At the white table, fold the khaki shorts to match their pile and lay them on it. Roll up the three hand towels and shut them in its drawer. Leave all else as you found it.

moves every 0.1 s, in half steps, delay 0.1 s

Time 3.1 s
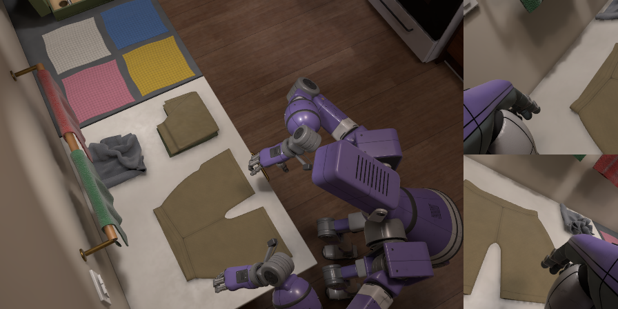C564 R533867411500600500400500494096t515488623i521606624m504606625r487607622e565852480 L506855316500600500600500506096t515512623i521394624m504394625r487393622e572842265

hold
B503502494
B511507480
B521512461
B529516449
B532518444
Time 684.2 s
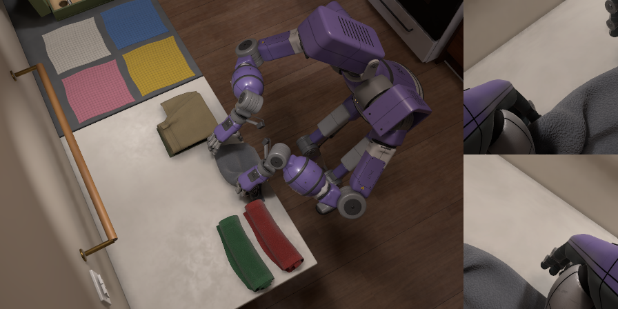C564 R497885445504600498411502454096t515489623i521604625m504604625r487605622e518859530 L515896409500600505589498546022t516473624i521436626m504436625r488441622e601869383

R504506502502500496500 L503512501502500496500
R503504501 L503510501502500496500
R501502502502500499500 L503508501
R500502500
L500504500
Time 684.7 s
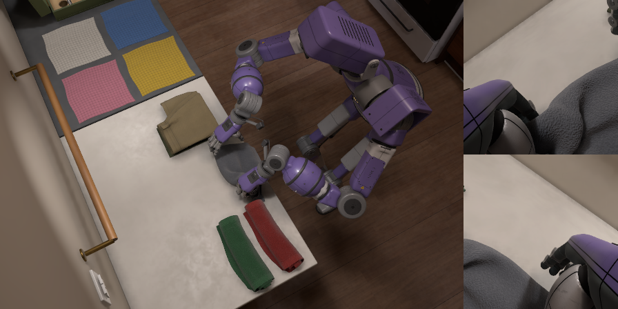C564 R497886446506600500412505454096t515489623i521604625m504604625r487605622e518859530 L516898409503600506588495546022t516472624i521436626m504436625r488441622e601870384

hold
R500500500
hold
R498504497 L499502498
R497506492 L498500494
R498510489 L497500492
R497514488498500501500 L497498488
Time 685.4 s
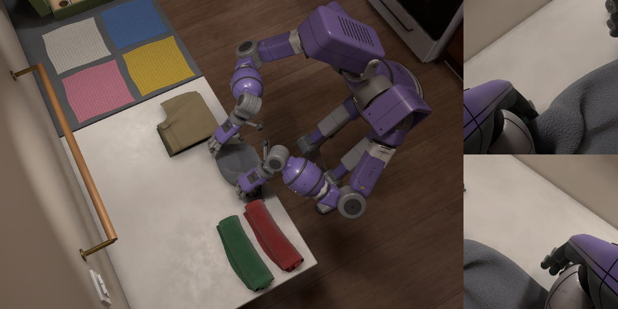C564 R497887444506600499412505454096t515489623i521604625m504604625r487605622e518860529 L516898408503600506588495546022t516473624i521436626m504436625r488441622e601870384

R496518486 L497498488t499498500
R497518485499500503500 L495498489
R498518489 L496500491
R498520494 L496500493
R501520497 L497500495
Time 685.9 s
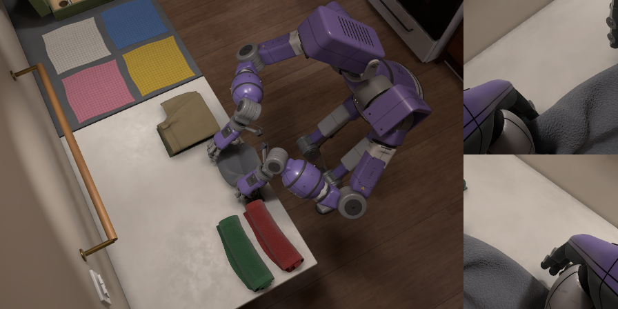C564 R496892441505600499411504454096t515489623i521604625m504604625r487605622e520862527 L515898406503600506588495546022t515473624i521436626m504436625r488441622e601869383

R501522497 L498500497r500501500
R501522497 L499502496
R501522497 L498502497
R501520497e502502503 L498504497
R500518500
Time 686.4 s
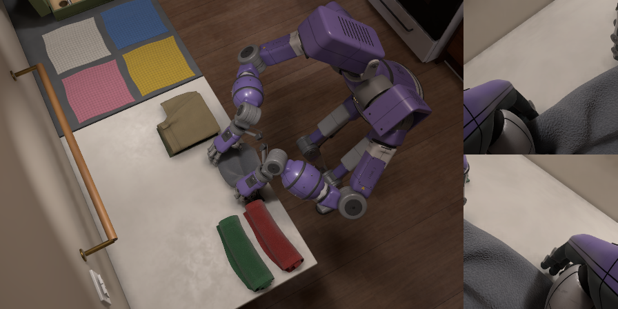C564 R496898441505600499412504454096t515489623i521604625m504604625r487605622e521864527 L514898405503600506588495546022t515473624i521436626m504436625r488441622e601869383

R500512500
R500510500 L500504500
hold
L500502500
hold
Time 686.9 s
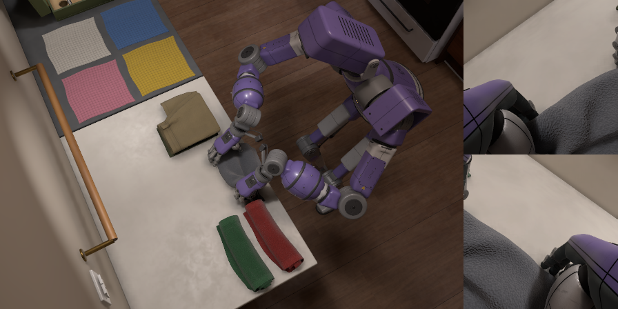C564 R496900441505600499411504454096t515489623i521604625m504604625r487605622e521864527 L514898405503600506588495546022t515473624i521436626m504436625r488441622e601869383

hold
hold
hold
hold
R499500498
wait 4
Rt500506501i500494501m500497500r500498500
Rt500512501i500489501m500492500r500492500
Rt500515501i500486501m500488500r500488500
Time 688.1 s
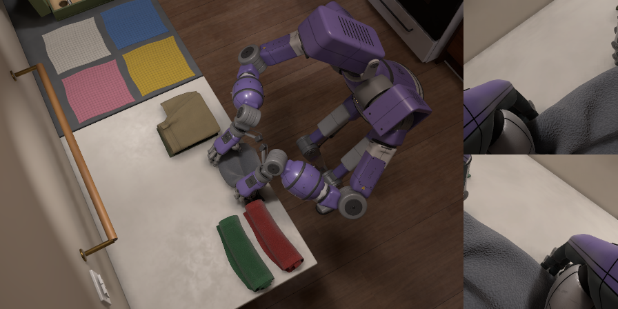C564 R496900440505600499411504454089t516495624i521598626m504601625r487602622e521864527 L514898405503600506588495546022t515473624i521436626m504436625r488441622e601869383

Rt499512500i500489500m500488500r500489500
Rt499511500i500490500m500488500r500488500
Rt500512500i500490500m500488500r500488500
Rt500513500i500490500m500488500r500488500
Rt500510500i500489500m500488500r500488500
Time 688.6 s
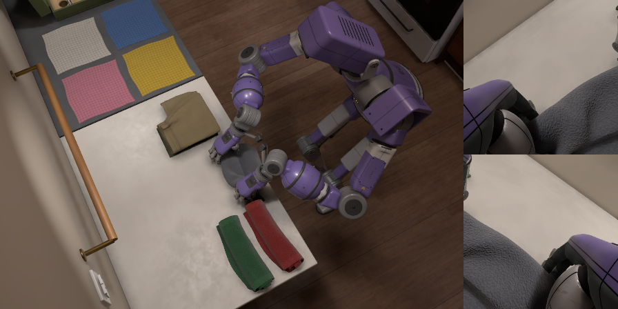C564 R496900440505600499411504454051t515514625i521581626m504581625r487582622e521864527 L514898405503600506588495546022t515473624i521436626m504436625r488441622e601869383

Rt500509500i500488500m500488500r500488500
Rt500509500i500488500m500488500r500488500
Rt500509500i500493500m500495500r500494500
Rt500504500i500495500m500495500r500495500
Rt500501499i500497499m500499499r500496500
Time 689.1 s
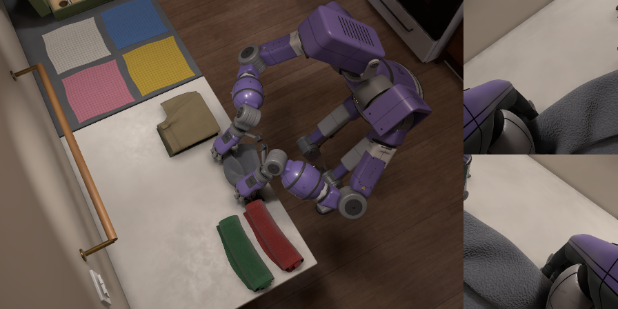C564 R496900440505600499411504454027t515524625i521567626m504567626r487567622e521864527 L514898405503600506588495546022t515473624i521436626m504436625r488441622e601869383

Rt501506498i500493498m500497499r500491500
Rt501511497i500492498m500496499
Rt501513497i500492498m500496499
hold
hold
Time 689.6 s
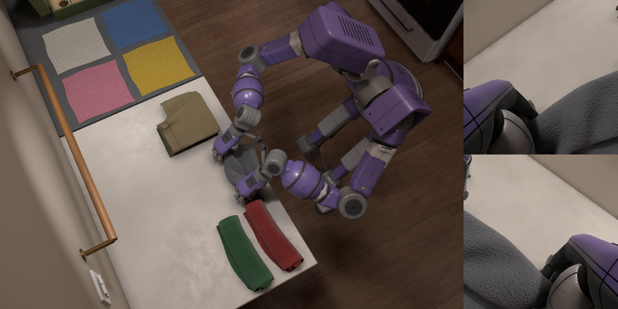C564 R496900440505600499411504454020t516528624i521563625m504564625r487560622e521864527 L514898405503600506588495546022t515473624i521436626m504436625r488441622e601869383

hold
hold
Rt500507499r500498499
Rt500505499i500496499m500499500
Rt500504499i500497499
Rt499503500i500497500
Rt499502500i500498500
Rt499502500
Rm500499500r501497500
hold
hold
Rt499502500
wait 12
R498492501498500501500 L500494500498500501500
R499482503498500504500 L500486500498500504500
R498472504496500505500 L500478500497500507500e501490490
R495466503496500508500 L498472501494500509500m500501500
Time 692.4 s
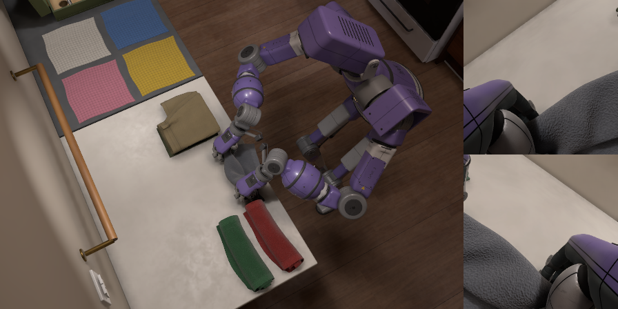C564 R496897441503600498411502454022t516526625i521562625m504563625r488558622e521864528 L514896405501600505588497547022t515473624i521436626m504436625r488441622e601868382

R491462504497500509500 L497468502493500512500
R491462504495500511500 L497466502493500512500
R488462503495500511500 L496464501493500512500
R486464500493500512500 L492466498494500513500
R480464499492500513500 L485466496494500513500
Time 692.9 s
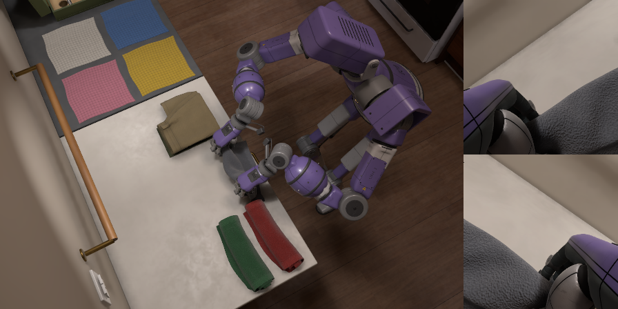C564 R493887441494600493412491454022t516526625i521562625m504563625r488558622e519861530 L513887405490600499588509546021t515472624i521436626m504436625r488441622e601866381

R477468498493500514500 L478468493492500513500
R471468496493500514500e492484506 L473468492493500514500
R468470492493500514500 L471470488493500514500
R467474491491500516500 L469474487491500516500
R471480488491500516500 L469478487491500516500
